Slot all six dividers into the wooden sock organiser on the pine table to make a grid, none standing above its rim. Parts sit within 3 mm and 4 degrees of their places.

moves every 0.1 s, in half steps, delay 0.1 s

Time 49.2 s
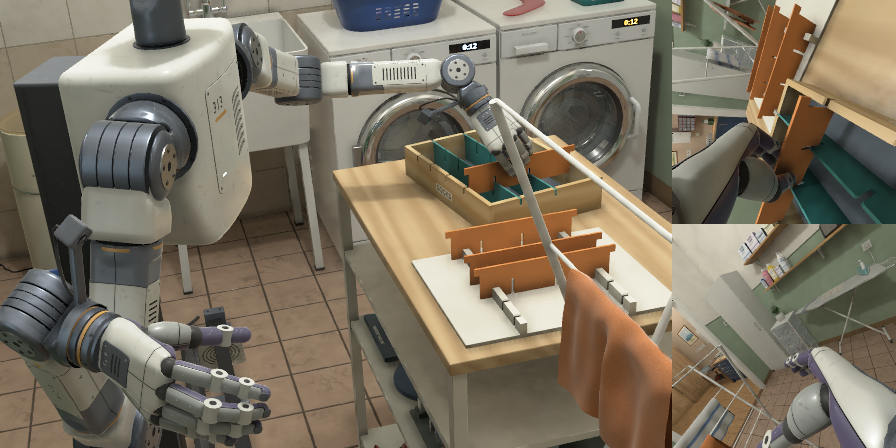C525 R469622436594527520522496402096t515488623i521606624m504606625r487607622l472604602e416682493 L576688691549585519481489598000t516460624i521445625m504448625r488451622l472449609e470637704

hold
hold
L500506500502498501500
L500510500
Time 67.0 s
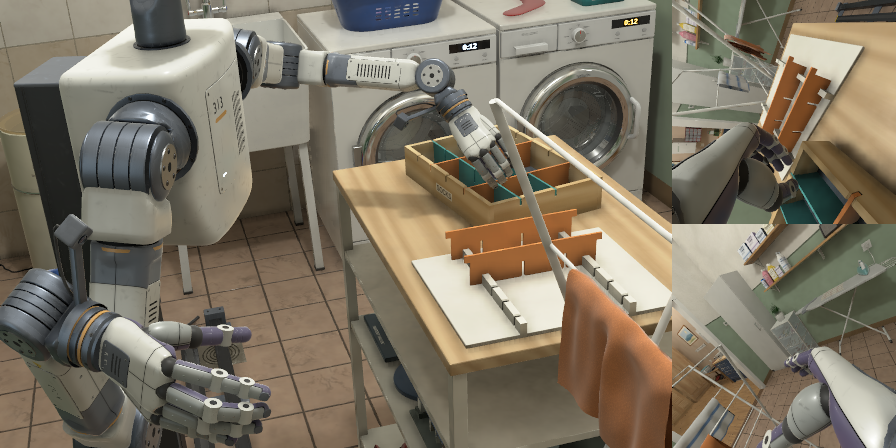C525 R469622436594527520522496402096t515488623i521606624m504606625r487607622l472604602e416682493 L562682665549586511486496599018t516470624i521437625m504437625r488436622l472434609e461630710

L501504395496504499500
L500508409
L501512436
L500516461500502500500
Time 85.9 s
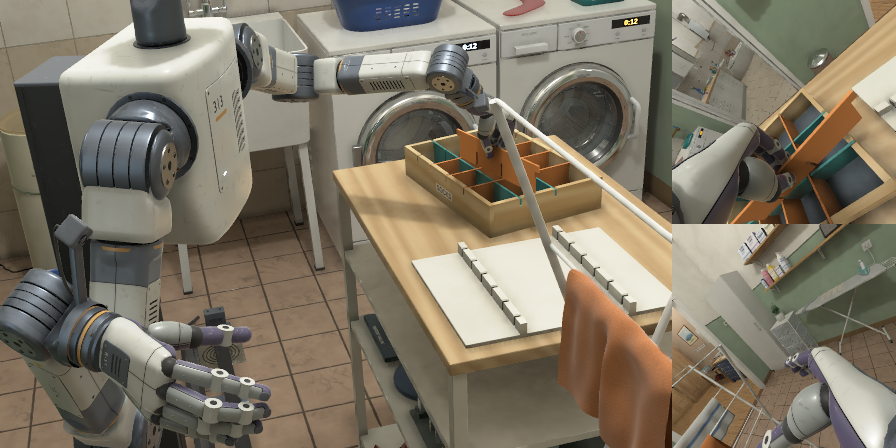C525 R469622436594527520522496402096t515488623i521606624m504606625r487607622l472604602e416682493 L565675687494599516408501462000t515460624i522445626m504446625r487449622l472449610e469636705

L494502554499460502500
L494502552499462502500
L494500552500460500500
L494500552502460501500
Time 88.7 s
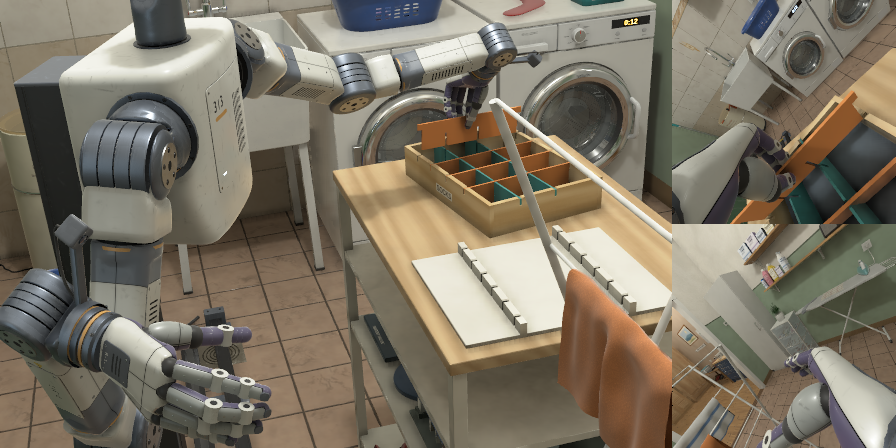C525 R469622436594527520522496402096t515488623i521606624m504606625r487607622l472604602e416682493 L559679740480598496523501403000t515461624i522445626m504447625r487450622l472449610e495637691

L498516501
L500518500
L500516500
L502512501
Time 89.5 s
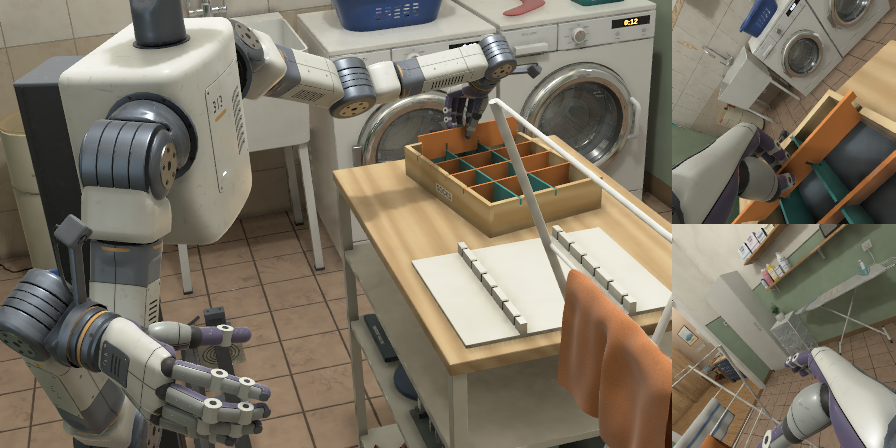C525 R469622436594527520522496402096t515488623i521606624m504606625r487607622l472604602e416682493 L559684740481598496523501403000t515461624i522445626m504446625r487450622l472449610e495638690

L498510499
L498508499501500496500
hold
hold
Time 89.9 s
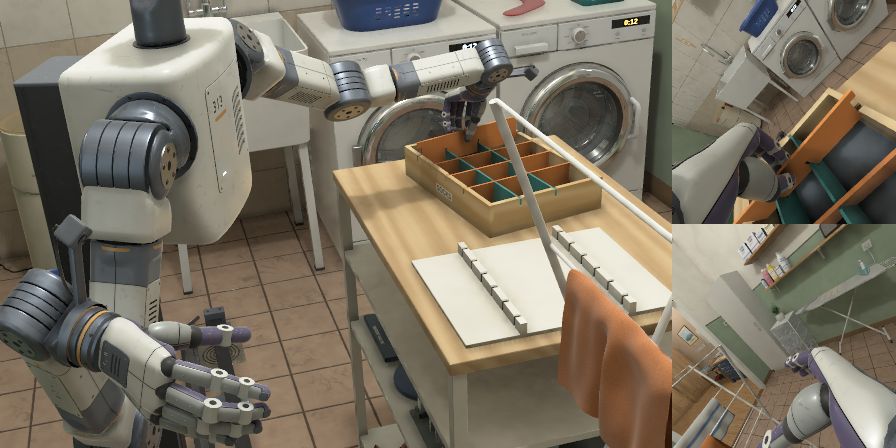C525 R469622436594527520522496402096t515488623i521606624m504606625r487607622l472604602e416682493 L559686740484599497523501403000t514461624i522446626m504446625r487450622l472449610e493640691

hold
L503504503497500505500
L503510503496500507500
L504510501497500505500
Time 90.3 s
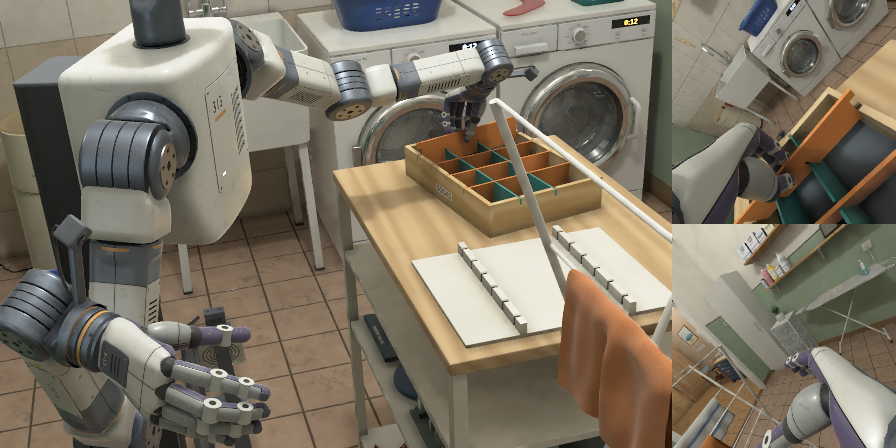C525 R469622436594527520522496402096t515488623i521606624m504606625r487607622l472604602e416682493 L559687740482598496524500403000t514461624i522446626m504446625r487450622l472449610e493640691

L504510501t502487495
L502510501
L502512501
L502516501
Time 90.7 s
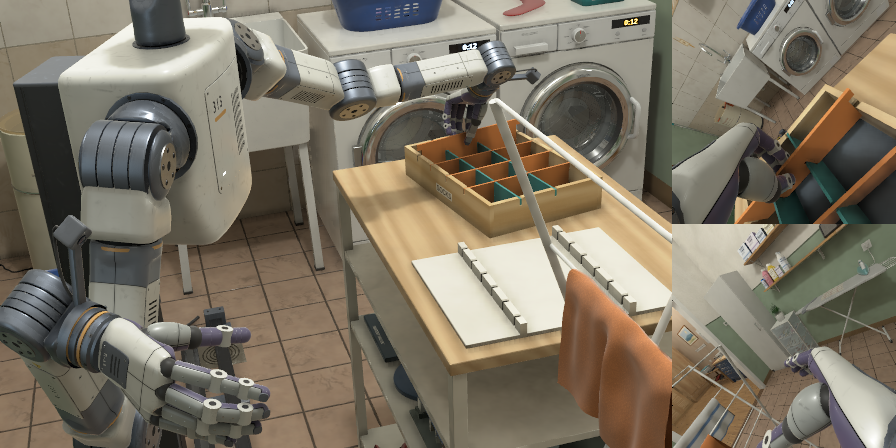C525 R469622436594527520522496402096t515488623i521606624m504606625r487607622l472604602e416682493 L559689740481598495523500403000t514461624i522446626m504447625r487450622l472449610e495639689

L500518500
L501518498
L500518500
L500516500
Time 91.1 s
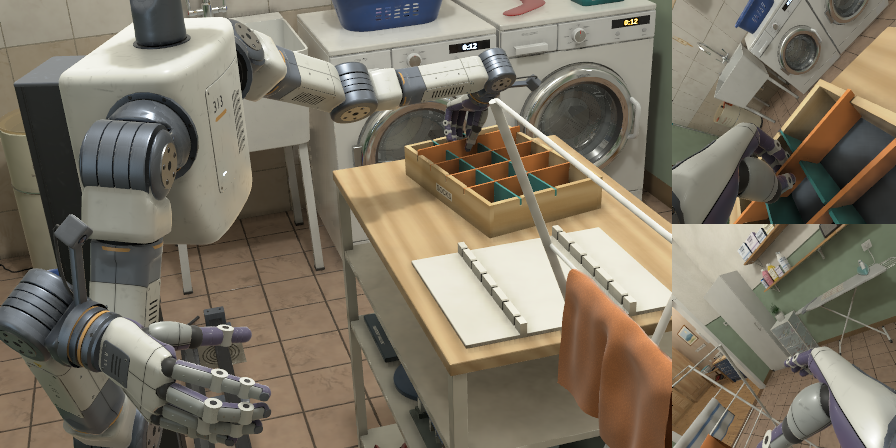C525 R469622436594527520522496402096t515488623i521606624m504606625r487607622l472604602e416682493 L559692740481598495523500403000t514461624i522445626m504447625r487450622l472449610e496640688

L500518500
L500514500
L500508500
L500504500
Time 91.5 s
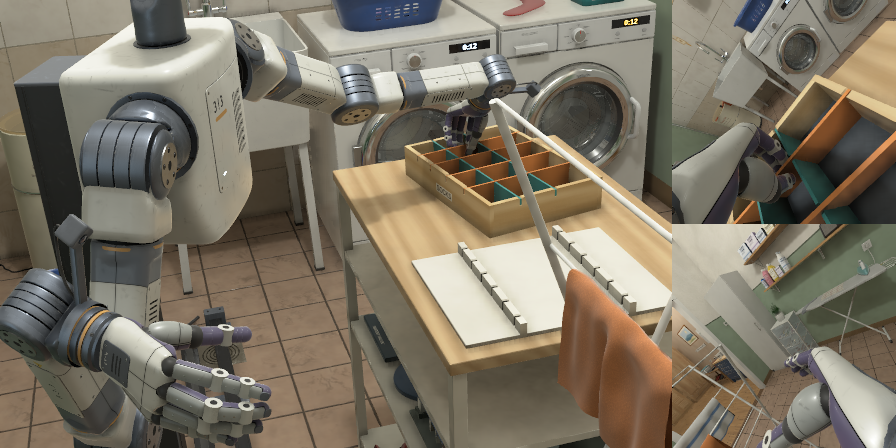C525 R469622436594527520522496402096t515488623i521606624m504606625r487607622l472604602e416682493 L559696740481598495523500403000t514461624i522445626m504447625r487450622l472449610e496641687

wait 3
L500500500t501493498i499505498r500501499
Lt501500500i500501500m500501500r500501500
Lt500502500i500498500m500498500r500498500l500498500
Lt500504500i500496500m500495500r500496500l500495500
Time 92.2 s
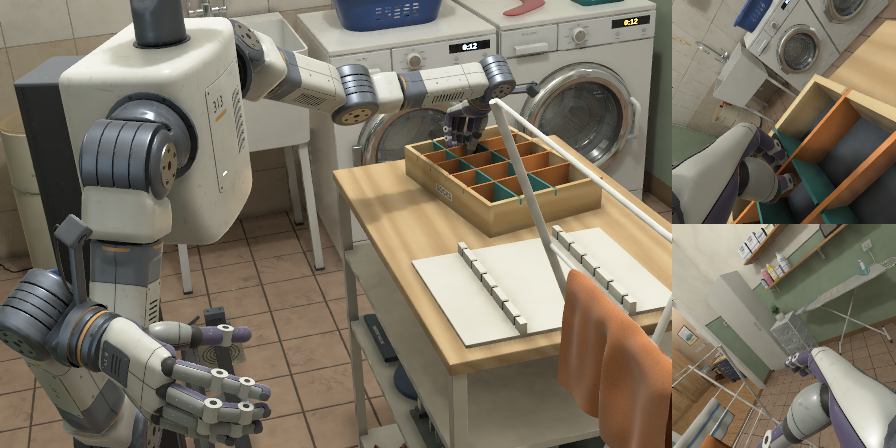C525 R469622436594527520522496402096t515488623i521606624m504606625r487607622l472604602e416682493 L559696740481598495523500403001t515462625i522445626m504447625r487449622l472449610e496641687

L500500500t500508500i500491500m500491500r500488501l500487500
Lt500507500i500493500r501492499l500490500
Lt500504500r500492500
Li499500500l500496500
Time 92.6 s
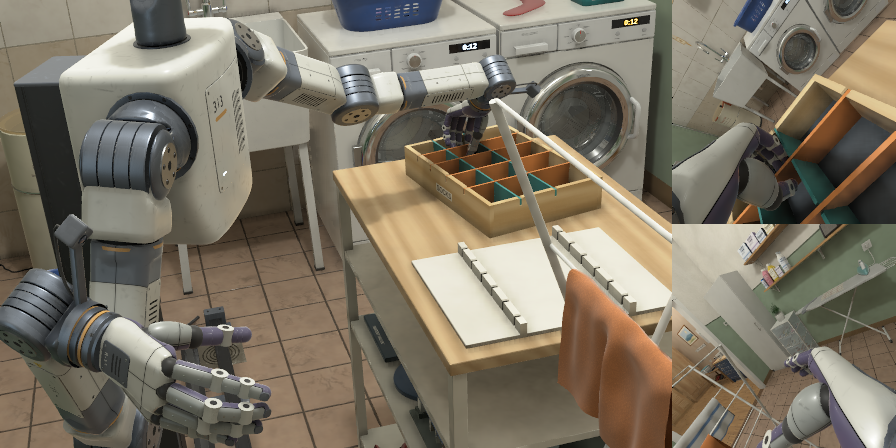C525 R469622436594527520522496402096t515488623i521606624m504606625r487607622l472604602e416682493 L559696740481598495523500403017t514469624i522437626m504438625r488440621l472438610e496641687

L500494500
L500486500
L500472500
L500454500e495482519
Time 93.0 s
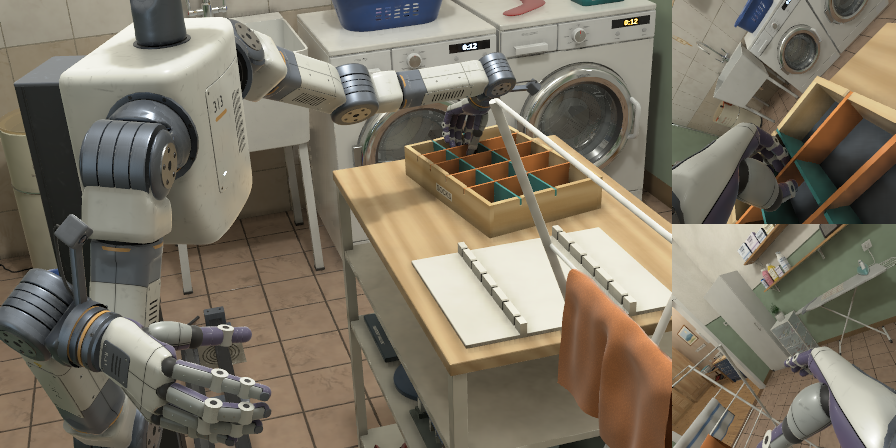C525 R469622436594527520522496402096t515488623i521606624m504606625r487607622l472604602e416682493 L559694740481598495524500403017t515470624i521437626m504437625r487436622l472435610e496641688

L498440499t500511500i500489500m500489500r500491500l501490500e494478523
L496436499500502500500t500521500i500483500m500484500r501484500l500483500
L490444497501506498500i500482500l500484500
L478454496502514494500i500488500m500488500r500489500l500491499
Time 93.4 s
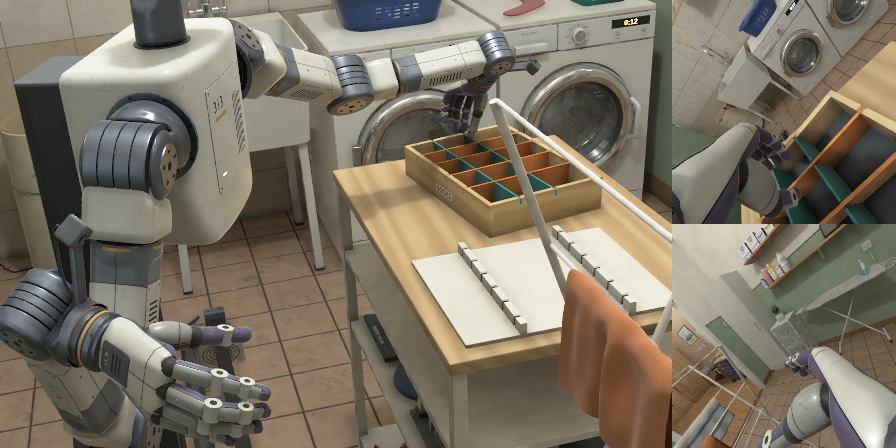C525 R469622436594527520522496402096t515488623i521606624m504606625r487607622l472604602e416682493 L559682740481598496522500403044t515484625i521424626m504425625r488425622l472421610e494637692

L466458495504522493500i500494499r500493499l500494499
L455460492506530491500
L452460487507534489500e395488550
L452458485506536487500e399498537
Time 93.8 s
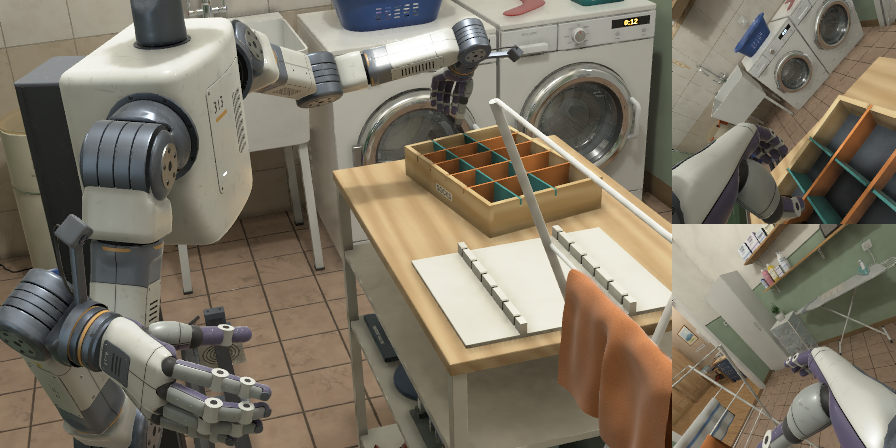C525 R469622436594527520522496402096t515488623i521606624m504606625r487607622l472604602e416682493 L551673739487599503505503400060t514491624i521416625m504416625r488416621l472413609e479636701

L452458485506536487500e403508523
L450460486505536489500e407512514
L449460488507534489500e409514507
L453462491507532489500e421522495
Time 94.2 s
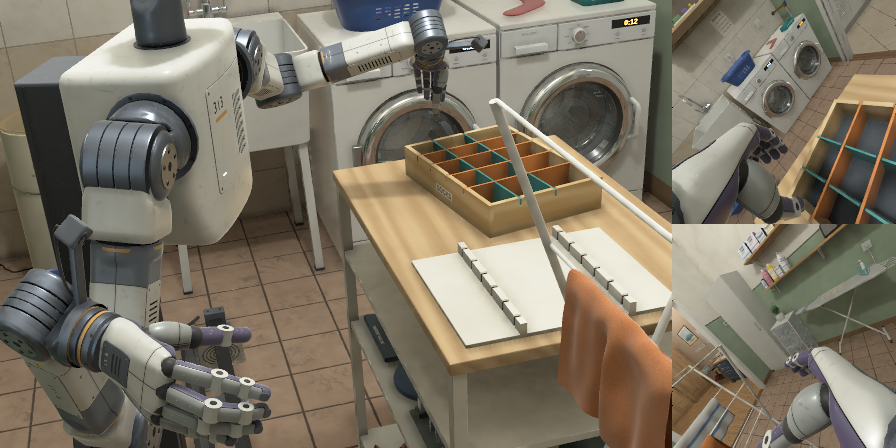C525 R469622436594527520522496402096t515488623i521606624m504606625r487607622l472604602e416682493 L542664735497600509479509403060t514491624i521416625m504416625r488416621l472413609e459637707

L462470494505526491500e439526490
L474480495503518495500
L484488498503510497500
hold
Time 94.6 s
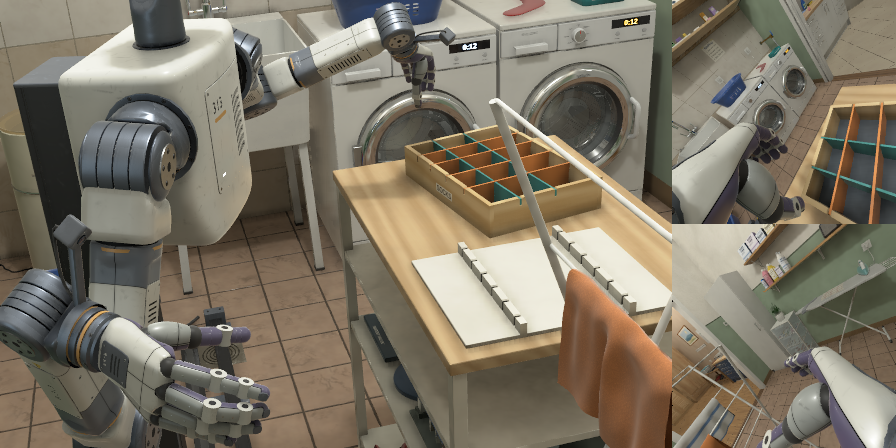C525 R469622436594527520522496402096t515488623i521606624m504606625r487607622l472604602e416682493 L535658734505599513464514408060t514491624i521416625m504416625r488416621l472413609e445642705

hold
hold
hold
hold
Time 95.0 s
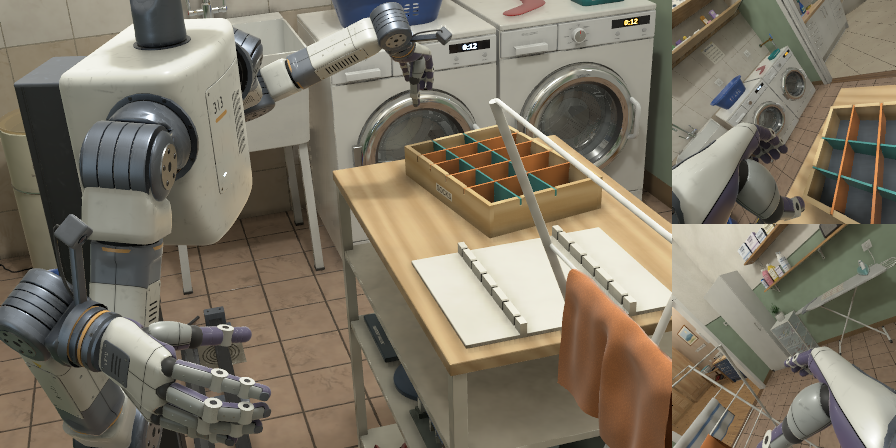C525 R469622436594527520522496402096t515488623i521606624m504606625r487607622l472604602e416682493 L534658734506599513463514408060t514491624i521416625m504416625r488416621l472413609e444643705

hold
hold
hold
hold
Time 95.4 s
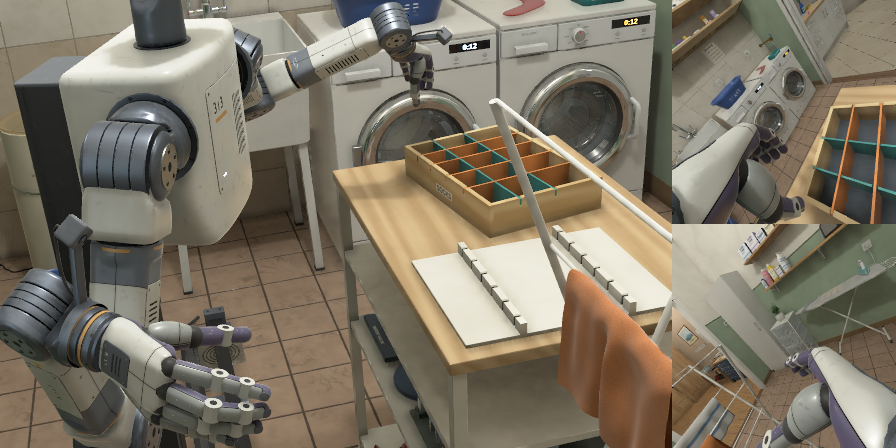C525 R469622436594527520522496402096t515488623i521606624m504606625r487607622l472604602e416682493 L534658734506599513463514408060t514491624i521416625m504416625r488416621l472413609e444643705

done
